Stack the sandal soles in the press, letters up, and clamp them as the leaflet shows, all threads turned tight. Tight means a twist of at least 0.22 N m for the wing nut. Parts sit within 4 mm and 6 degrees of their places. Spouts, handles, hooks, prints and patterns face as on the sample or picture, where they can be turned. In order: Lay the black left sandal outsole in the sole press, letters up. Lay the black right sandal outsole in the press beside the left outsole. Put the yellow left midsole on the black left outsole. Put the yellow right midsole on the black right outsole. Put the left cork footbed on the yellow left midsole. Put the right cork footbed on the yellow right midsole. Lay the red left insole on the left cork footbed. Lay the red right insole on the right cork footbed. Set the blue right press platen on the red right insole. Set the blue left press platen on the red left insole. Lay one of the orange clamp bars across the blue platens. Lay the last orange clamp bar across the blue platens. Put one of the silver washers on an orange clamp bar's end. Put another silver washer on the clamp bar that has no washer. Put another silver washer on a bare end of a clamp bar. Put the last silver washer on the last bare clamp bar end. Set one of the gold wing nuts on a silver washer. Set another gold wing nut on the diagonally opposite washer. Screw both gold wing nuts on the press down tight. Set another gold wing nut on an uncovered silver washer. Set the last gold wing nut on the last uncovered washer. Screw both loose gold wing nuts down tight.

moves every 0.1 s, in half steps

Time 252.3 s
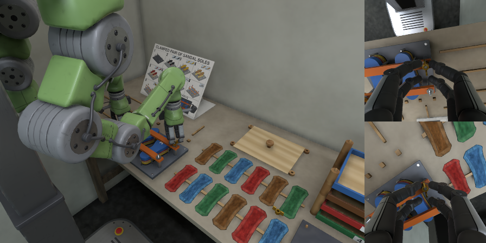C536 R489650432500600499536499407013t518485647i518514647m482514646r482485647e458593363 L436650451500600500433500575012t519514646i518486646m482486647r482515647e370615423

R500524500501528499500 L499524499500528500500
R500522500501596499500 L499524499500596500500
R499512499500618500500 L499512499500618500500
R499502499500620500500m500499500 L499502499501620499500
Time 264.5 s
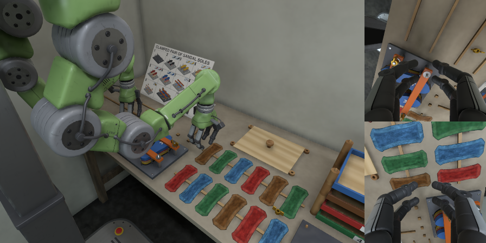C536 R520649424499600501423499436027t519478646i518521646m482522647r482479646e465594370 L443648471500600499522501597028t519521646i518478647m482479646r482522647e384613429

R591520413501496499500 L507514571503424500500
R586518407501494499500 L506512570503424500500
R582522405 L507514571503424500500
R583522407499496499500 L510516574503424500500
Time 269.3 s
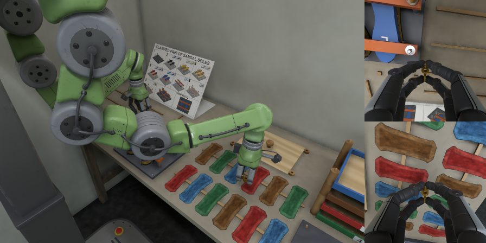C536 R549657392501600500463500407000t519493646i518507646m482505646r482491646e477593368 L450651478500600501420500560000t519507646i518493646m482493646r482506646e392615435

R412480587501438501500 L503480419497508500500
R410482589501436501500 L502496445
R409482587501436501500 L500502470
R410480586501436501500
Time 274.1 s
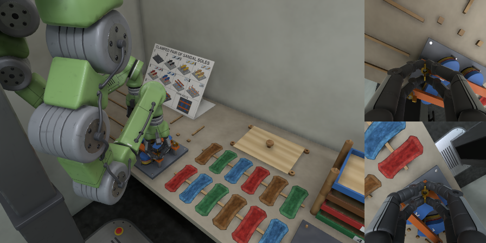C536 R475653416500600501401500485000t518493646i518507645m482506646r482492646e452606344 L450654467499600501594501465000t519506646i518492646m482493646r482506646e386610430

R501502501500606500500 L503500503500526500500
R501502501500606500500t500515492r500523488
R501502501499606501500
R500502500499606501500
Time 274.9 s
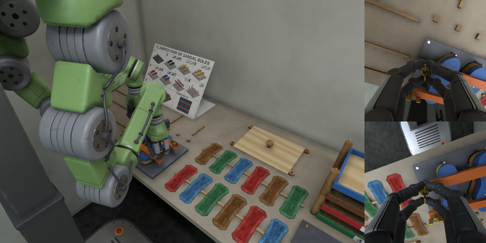C536 R475654416500600500448500585000t519493646i518507645m482506646r482492646e452610345 L450654467499600501592501460000t519506646i518492646m482493646r482506646e386609430

Li500525486
R500500500500498500500t500512494i500484492m500482491r500517492 L504498504t500489494i500519490m500517492r500484492
R500484500500492500500t500504498i500494497m500494497r500506497 L504482504500490500500t500496499i500507498m500506498r500494498
R499468499500480500500t500499500i500501500m500501500r500499500 L503466506500472500500t500501500i500499500m500499500r500501500
R499466499500442500500t500498500 L503464506501436499500
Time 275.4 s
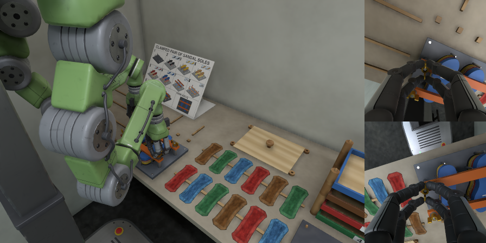C536 R475651416500600500442500582001t519493646i518509646m482507647r482490647e452609345 L451651467499600500595501469000t519508647i518492647m482490647r482507646e387609430

R496478498500404500500t500497500i500500499m500502500r500499499 L500474500501402499500t500501499i500498499m500500498r500502499
R497492497500388500500t500494500i500505500m500508500r500495500 L497490497501386499500t500504500i500496500m500497500r500505500
R499498499500384500500t500495501i500505501 L499498499501384499500t500506500i500495500m500495500r500507500e501504501
R500500500500384500500t500496501i500505501 L500500500500384500500t500505501r500506501
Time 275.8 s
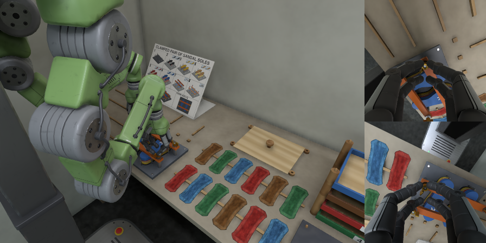C536 R475648416500600500402500517008t519488646i518511646m482511646r482488646e452605345 L451648467500600501589500545006t519511646i518489646m482489646r482510646e387610431

R500500500500384500500e500492497 L500500500500384500500i500497501e500498500
R500500500500384500500e499488496 L500500500500384500500
R499500499500384500500 L499500499500384500500
R497500497500384500500 L499500499500382500500t500501500m500499501
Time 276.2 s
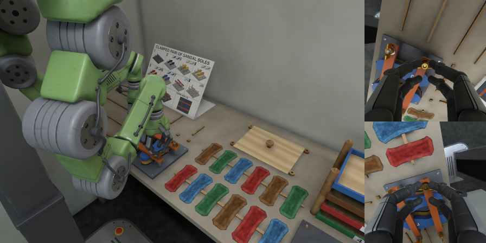C536 R475648416500600500423500436012t519486647i518514646m482514646r482486646e452601344 L451648467500600500523500597012t519514647i518486647m482486646r482514646e388610431

R499498499500384500500 L499500499501384499500
R500498500501384499500 L499498499501384499500
R499500499501384499500 L497500500500384500500
R499506499500384500500 L499506501500384500500
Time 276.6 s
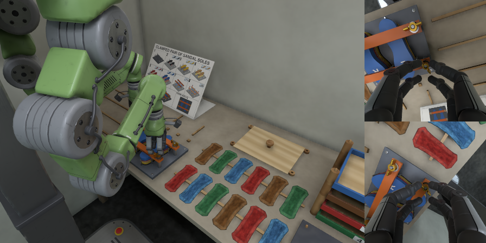C536 R475648416500600500499500400012t519486647i518514646m482514646r482486646e452598343 L451648467500600501440499580013t519515647i518486647m482485647r482514646e388612431

R499512499500400500500 L500512500500400500500
R500520500500482500500 L499520499500482500500
R500526500500570500500 L499526499500570500500
R499518499501612499500 L499518499500612500500
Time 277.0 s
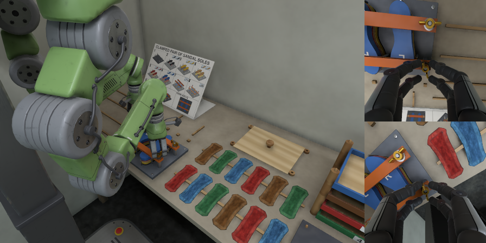C536 R475652416500600500515500401013t519486647i518514646m482515647r482486646e452599343 L451652467499600501428499570014t519515647i518485647m482485647r482515647e388614431

R499506499501620499500m500499500 L499506499500620500500r500499500
R497500500500620500500 L499500499500618500500i500501499
R497500500500620500500m500498500 L499500499500618500500
R499500499500620500500 L497500500499620501500i500502499
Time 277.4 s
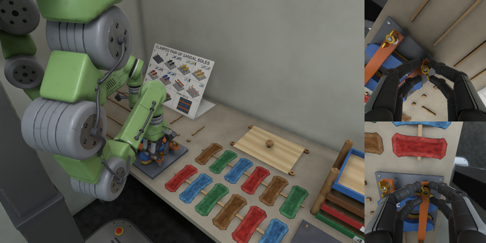C536 R475653416500600500433500426014t519485647i518514646m482516647r482486646e452602343 L451653467500600501509499600015t519515647i518484647m482485647r482516647e387613430

R500500500500620500500m500497499 L499500501499622501500i500503499r500497499
R499500501500620500500m500496499 L500500500500620500500
R499500501500620500500 L499500499500620500500i500504499
R499500499500620500500t499502499 L497500500500620500500i500505499
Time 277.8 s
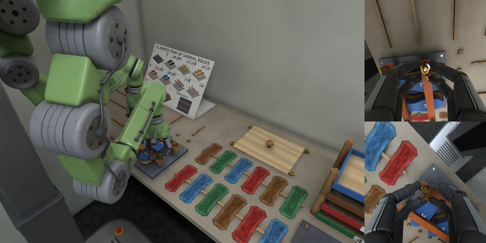C536 R475653416500600500400500506014t519484647i518514646m482516647r482486646e452605344 L451653467499600500583500555016t519515647i518483647m482485647r482515647e387611430

R500500500500620500500m500496499 L499500501500620500500
R500500500500620500500 L500500500500620500500
R500500500500620500500t500503499 L500498500500620500500i500505499r500497500
R500500500500620500500m500496498 L500498500499620499500i500505498r500498499
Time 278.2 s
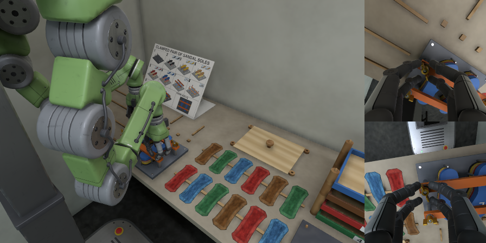C536 R475653416500600500443500582014t518485647i518514646m482515647r482486646e452608344 L451653467499600501595501469014t519515647i518485647m482485647r482514647e386609430

R500496500500604500500 L500496500499604499500r500498499
R499480499500520500500 L500480500500520500500
R499464499500432500500m500497499 L500466500500432500500
R499474499500388500500 L499474499500388500500
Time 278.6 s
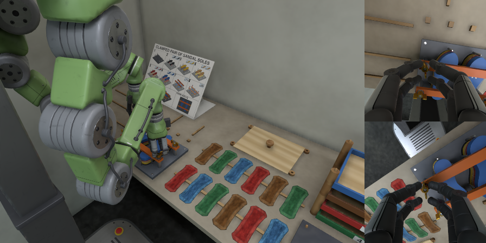C536 R475649416500600500458500591011t518487646i518514646m482512645r482486646e452607345 L451649468500600500588500453010t519515647i518488645m482485647r482513646e387607430

R499490499500380500500t500499500m500502501 L499488499501380499500i500498501r500501501
R499498499500380500500 L499498499500380500500i500497501
R497500500500380500500m500503501 L499500499500380500500
R497500500500380500500 L499500499500380500500i500498501
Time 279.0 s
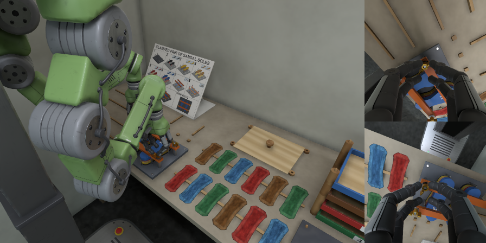C536 R475648416500600500403500524012t518486646i518514646m482513646r482486646e452604345 L451648467500600500592500539012t519515647i518487646m482485647r482514647e387609431

R500500500500380500500 L500500497500380500500
R500500500500380500500 L500500500500380500500
R499500499500380500500 L500500500500382500500
R499498499500380500500 L499500499500382500500
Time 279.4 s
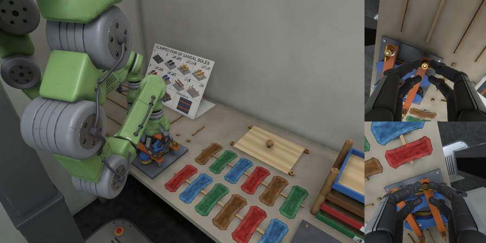C536 R475648416500600500421500439012t518486646i518514646m482514646r482486646e452601344 L451648467500600500527500596013t519515647i518486647m482485647r482514647e388612431

R499498499501380499500 L499500499500380500500
R499500499501382499500 L499500499500380500500
R499500499500380500500 L499500499500380500500
R499504499500380500500 L499504499500380500500
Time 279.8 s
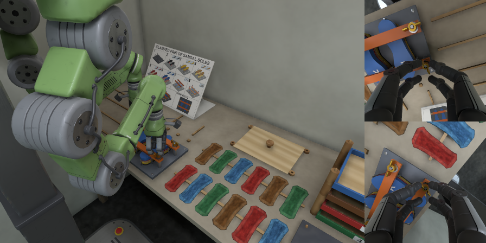C536 R475648416500600500498500400012t518486646i518514646m482514646r482486646e452597343 L451648467500600500442499581013t519515647i518486647m482485647r482514647e389613431

R500508500500388500500e500496497 L500510500500388500500
R499508499500430500500 L499508501500430500500
R499502499 Le490484495
L499498499
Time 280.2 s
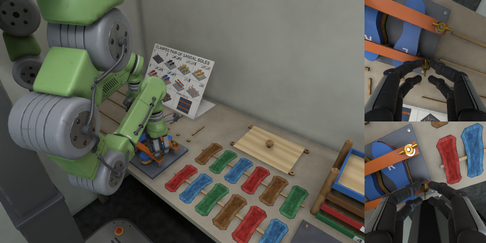C536 R475650416500600500549500413012t518486646i518514646m482514646r482486646e452597343 L451650468499600500408499540013t519515647i518486647m482485647r482514647e389615431

hold
hold
hold
R500514500500548500500 L500514500500550500500
R499526499500598500500 L500524500500598500500
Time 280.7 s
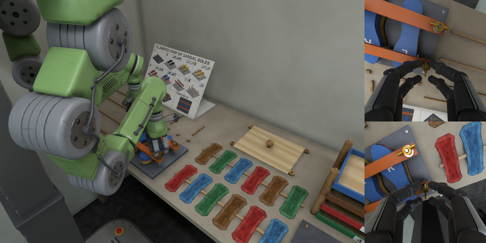C536 R475651416500600500536500407012t518486646i518514646m482514646r482486646e452598343 L451651467499600500415499553013t519515647i518486647m482485647r482514647e389615431

R499518499500618500500 L499518499500616500500
R500504500501620499500 L499506499500620500500
R499500499501620499500 L499502499500620500500r500499499
R499500499500620500500t500501500 L499500499500620500500
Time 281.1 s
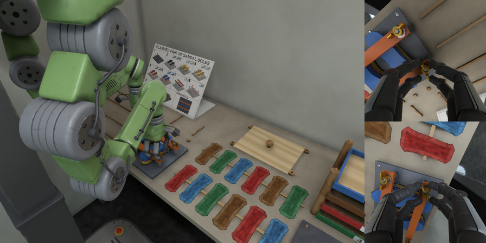C536 R475653416500600500451501413013t518485646i518514646m482516647r482486646e451602343 L451653467500600500487500599015t519515647i518484647m482485647r482516647e388614431

R497500500500620500500m500498499 L497500500500620500500i500502499r500498499
R499500501500620500500 L497498500500620500500i500503499
R499500501500620500500t501501500m500497499 L499498501500620500500
R499500499500620500500t501502500m500497500 L499500501500618500500i500504498
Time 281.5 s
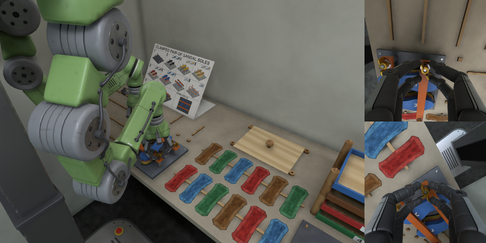C536 R475653416501600500401501484014t518485647i518514646m482516647r482486646e452605344 L451653467500600500569500572016t519515647i518483647m482485647r482515647e387613430

R499500499500620500500m500496500 L499500501500620500500i500505498r500497499
R500500500500620500500 L500498500500620500500
R500500500501620501500e501510504 L499498499500620500500e495480497
R499502499501620501500t499502499 L499500499500620500500i500505499
